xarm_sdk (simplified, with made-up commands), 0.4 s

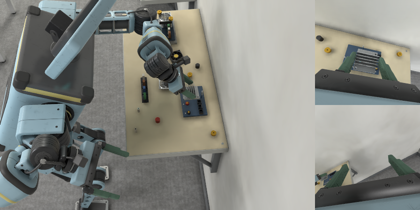R 289 -451 342, 85 -15 -51, -25 -96 -13, 110. L 555 2 104, 64 1 -77, 2 -100 0, 62. Base. Camera 386 -881 1272, 2 57 -82, 100 -8 -3
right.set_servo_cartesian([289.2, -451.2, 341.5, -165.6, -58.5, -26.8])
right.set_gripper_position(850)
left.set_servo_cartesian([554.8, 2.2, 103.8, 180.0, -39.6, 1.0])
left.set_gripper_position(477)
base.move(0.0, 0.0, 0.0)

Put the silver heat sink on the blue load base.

right.set_servo_cartesian([289.1, -451.1, 341.6, -165.6, -58.5, -26.8])
left.set_servo_cartesian([572.0, 31.4, 99.6, 179.6, -39.9, 1.2])
left.set_gripper_position(400)
base.move(0.0, 0.1, 0.0)
